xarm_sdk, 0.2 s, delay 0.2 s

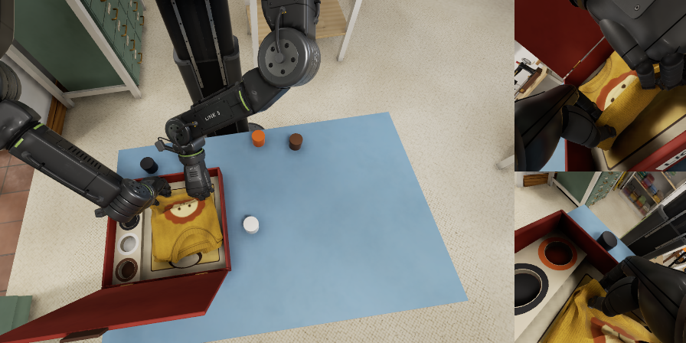R 412 -164 840, 18 0 -98, -98 -2 -18, 2, tips 14 31 105, 18 46 106, 5 44 105, -10 40 103, -23 40 91. L 409 -44 841, 4 1 -100, -100 -3 -4, 2, tips 18 -27 105, 18 -44 106, 3 -40 106, -10 -36 101, -23 -39 92. Base. Camera 666 118 1529, -40 1 -91, 11 99 -4
right.set_servo_cartesian([411.7, -164.0, 840.3, -169.8, 0.0, -88.7])
right.set_gripper_position(17)
right.move_thumb(14.1, 30.9, 105.0)
right.move_index(17.7, 45.8, 106.4)
right.move_middle(4.6, 44.4, 104.7)
right.move_ring(-10.4, 40.1, 102.8)
right.move_little(-23.1, 39.7, 91.5)
left.set_servo_cartesian([408.8, -43.7, 841.4, -177.7, 0.2, -88.5])
left.set_gripper_position(19)
left.move_thumb(18.2, -27.5, 104.9)
left.move_index(17.9, -44.1, 106.1)
left.move_middle(2.5, -39.5, 105.9)
left.move_ring(-9.7, -35.7, 101.2)
left.move_little(-23.2, -39.4, 92.0)
base.move(0.0, 0.0, 0.0)

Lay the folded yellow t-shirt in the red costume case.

right.set_servo_cartesian([410.4, -164.7, 838.7, -170.1, 0.0, -88.7])
right.set_gripper_position(0)
right.move_thumb(17.2, 64.7, 87.0)
right.move_index(15.7, 25.3, 96.9)
right.move_middle(3.9, 37.2, 101.0)
right.move_ring(-9.9, 36.6, 100.6)
right.move_little(-23.6, 40.7, 91.9)
left.set_servo_cartesian([407.7, -43.7, 840.1, -178.1, 0.2, -88.6])
left.set_gripper_position(0)
left.move_thumb(17.5, -62.0, 87.4)
left.move_index(15.6, -23.7, 96.1)
left.move_middle(4.6, -30.9, 100.4)
left.move_ring(-9.4, -35.3, 100.7)
left.move_little(-23.7, -40.8, 92.0)
